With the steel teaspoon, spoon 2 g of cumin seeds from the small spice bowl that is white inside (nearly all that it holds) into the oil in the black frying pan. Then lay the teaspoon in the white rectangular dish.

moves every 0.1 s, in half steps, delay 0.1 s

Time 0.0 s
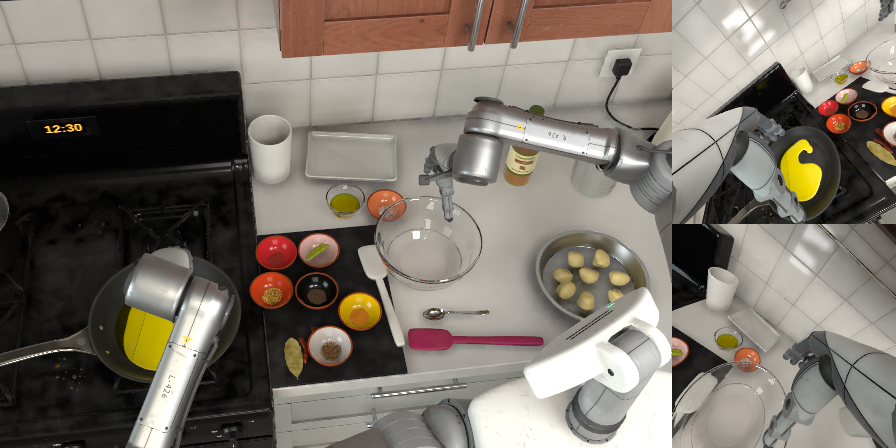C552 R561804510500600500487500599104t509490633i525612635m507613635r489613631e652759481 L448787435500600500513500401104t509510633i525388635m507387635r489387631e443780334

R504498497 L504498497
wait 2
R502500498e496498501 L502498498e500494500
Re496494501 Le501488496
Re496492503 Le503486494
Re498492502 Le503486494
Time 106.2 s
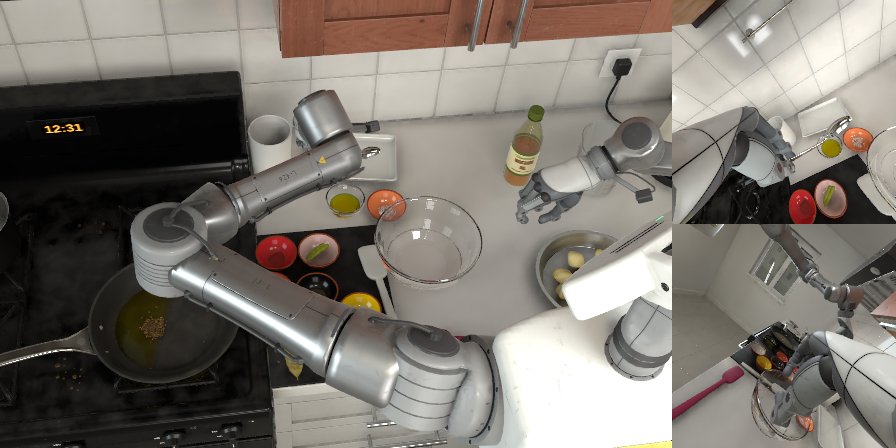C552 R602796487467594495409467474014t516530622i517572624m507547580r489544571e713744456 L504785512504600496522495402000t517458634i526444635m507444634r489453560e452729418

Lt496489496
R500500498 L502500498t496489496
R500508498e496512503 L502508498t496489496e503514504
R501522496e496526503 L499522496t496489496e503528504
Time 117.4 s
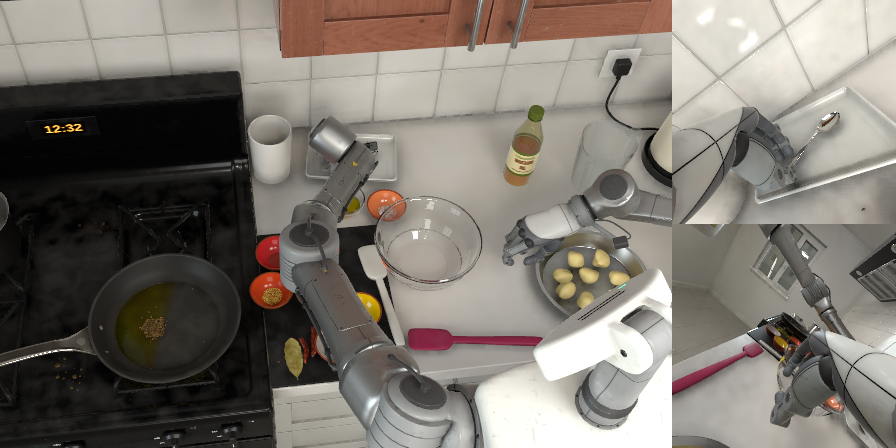C552 R602830487467594495409467474014t516530622i517572624m507547580r489544571e713777456 L511850570504600504515503401022t515469634i526431635m507431635r489456567e499785455

Lr500500503
L501496494t500502500i500498500m500498500
L501492494r500500501
L499486494
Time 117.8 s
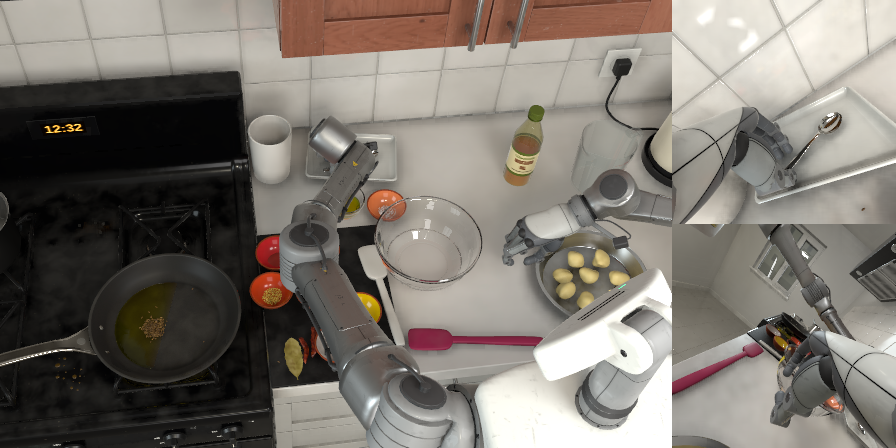C552 R602830487467594495409467474014t516530622i517572624m507547580r489544571e713777456 L512850570504600504515503401025t515470634i526428635m507428635r489456571e498785455

L499478496t500501500
L499470496
L499460494t500502500i500499500m500499500
L499446494t499505500i500495500m500495500
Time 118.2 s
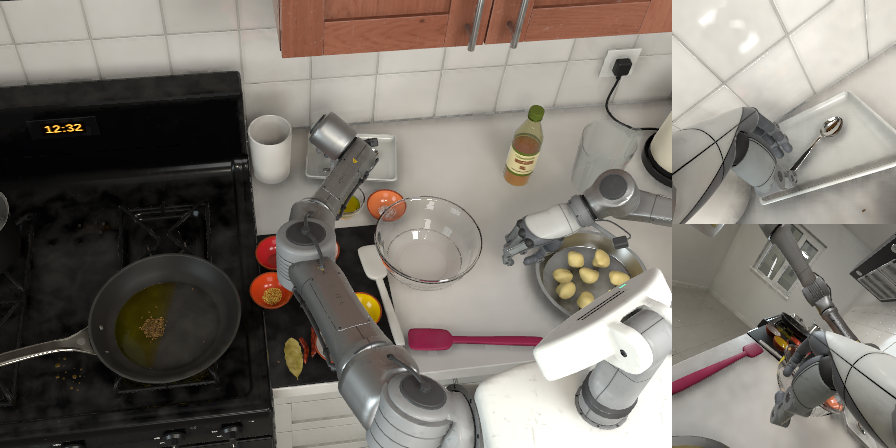C552 R602830487467594495409467474014t516530622i517572624m507547580r489544571e713777456 L511846570504600504515503401027t515471634i526428635m507428635r489457571e496782455

L501434494t499507500i500492500m500492500
L502426486t499506500
L504426471
L506436445e442464478
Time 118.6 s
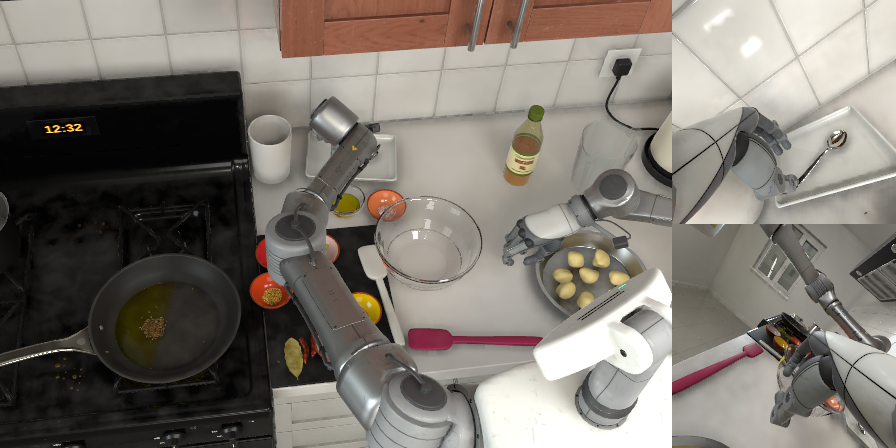C552 R602830487467594495409467474014t516530622i517572624m507547580r489544571e713777456 L512832568504600504515504401042t514478634i526420636m507420635r489457571e490776453

L508444424
L509452408
L511454402
L512458399
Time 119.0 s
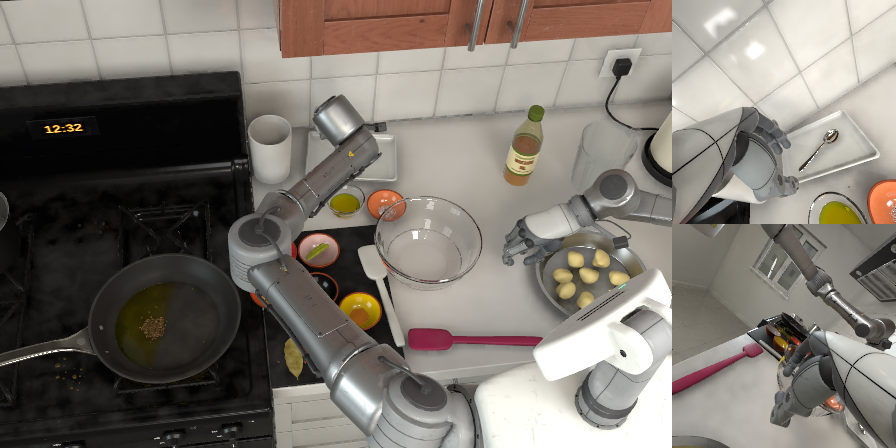C552 R602830486467594495409467475014t516530622i517572624m507547580r489544571e713777456 L514821553503600505515505401043t514479634i526419635m507419635r489457571e473770443

L514456399
L514458401e454470458
L513458403
L511462418
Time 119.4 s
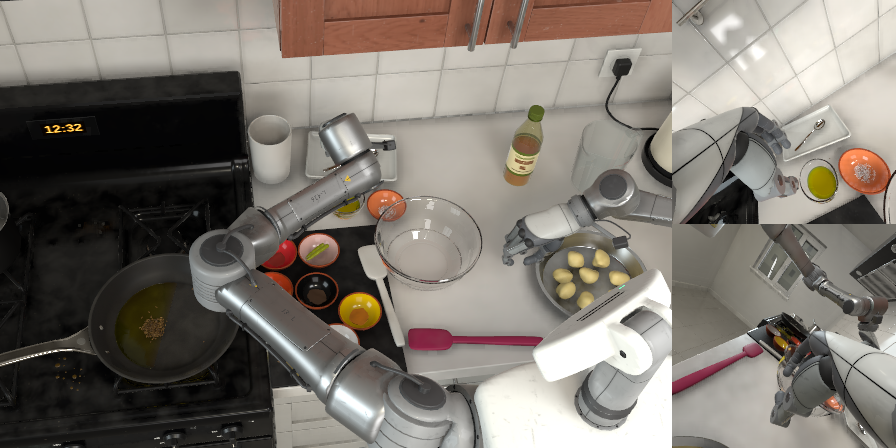C552 R602830487467594495409467474014t516530622i517572624m507547580r489544571e713778456 L516813533503600505515505401043t514479634i526419635m507419635r489457571e462765432

L509472434
L507484463
hold
hold
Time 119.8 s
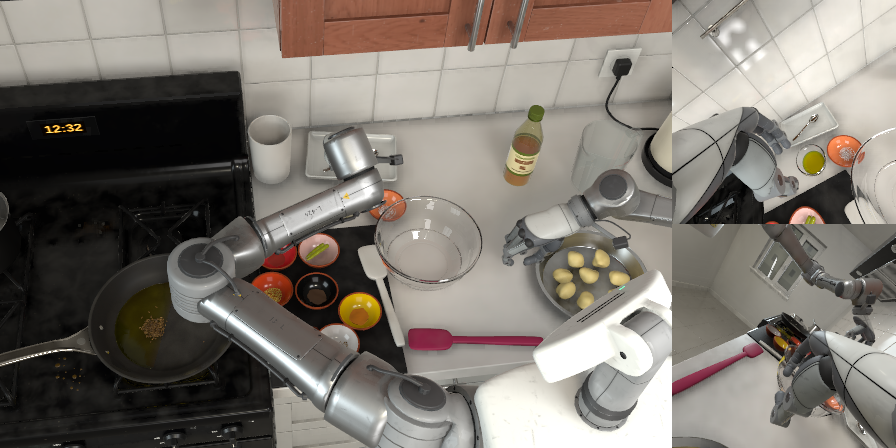C552 R602830486467594495409467474014t516530622i517572624m507547580r489544571e713778457 L518808522504600505515504401043t514479634i526419635m507419635r489457571e458762428

L500500498
hold
hold
hold
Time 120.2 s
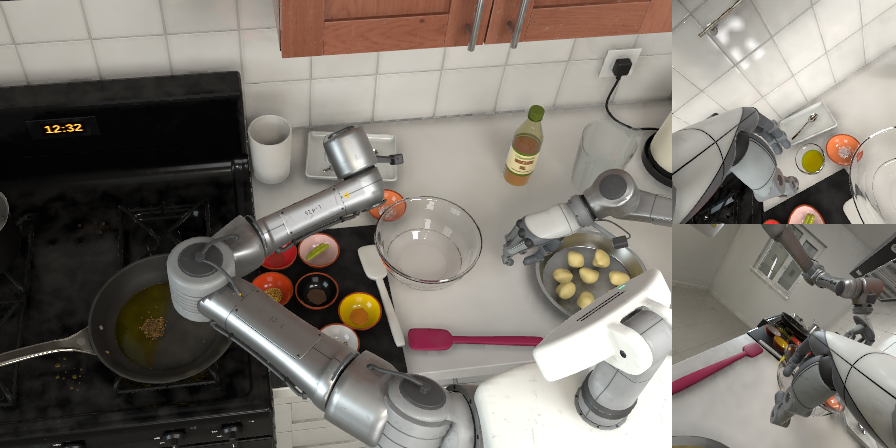C552 R602830487467594495409467474014t516530622i517572624m507547580r489544571e713777457 L518808522504600504515503401043t514479634i526419635m507419635r489457571e458762428

hold
hold
hold
hold
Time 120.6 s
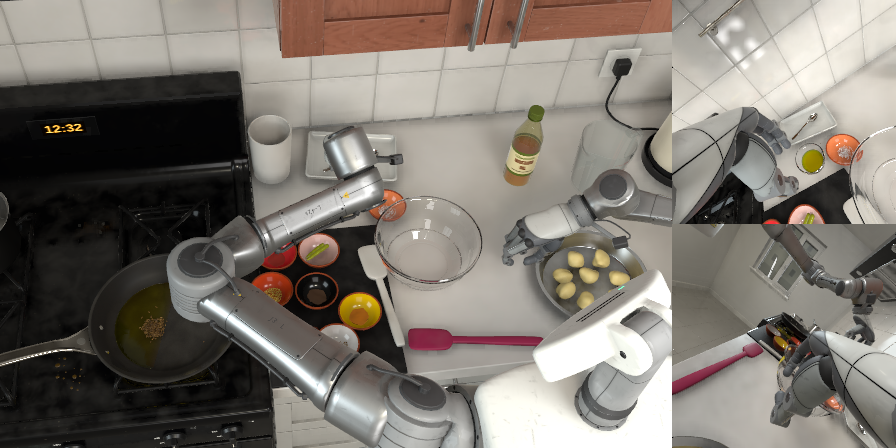C552 R602830487467594495409467474014t516530622i517572624m507547580r489544571e713777457 L518808522504600504515503401043t514479634i526419635m507419635r489457571e458762428

hold
hold
hold
hold
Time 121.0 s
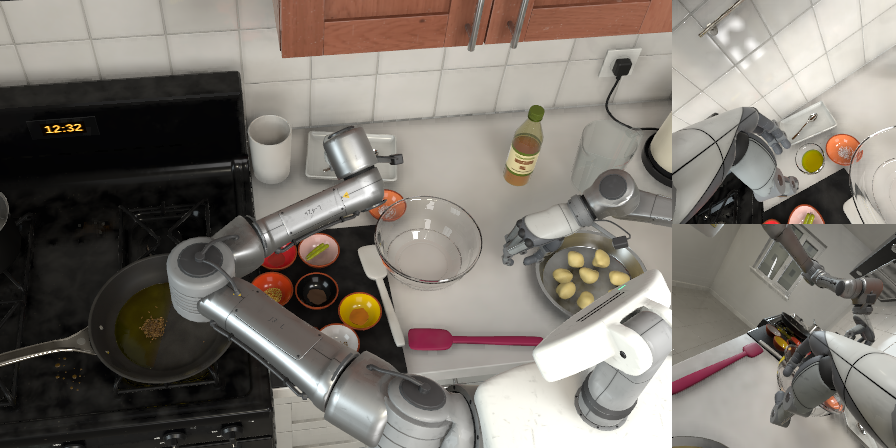C552 R602830486467594495409467474014t516530622i517572624m507547580r489544571e713777457 L518808522504600504515503401043t514479634i526419635m507419635r489457571e458762428

hold
hold
hold
hold
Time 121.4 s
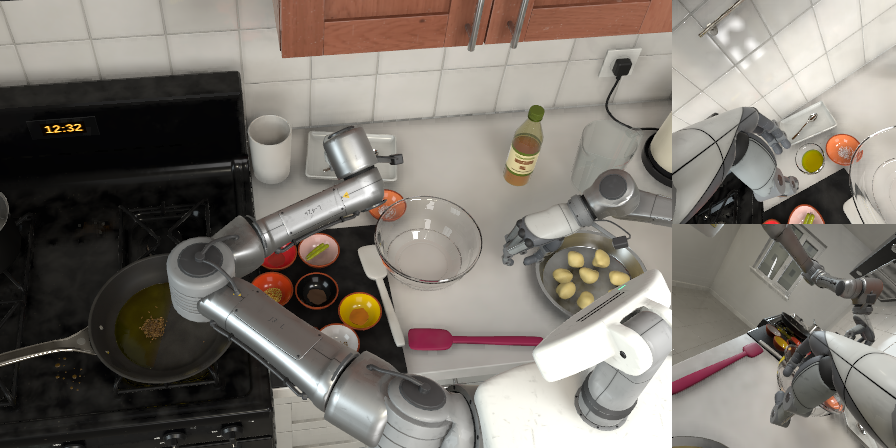C552 R602830487467594495409467474014t516530622i517572624m507547580r489544571e713777457 L518808522504600504515503401043t514479634i526419635m507419635r489457571e458762428

done
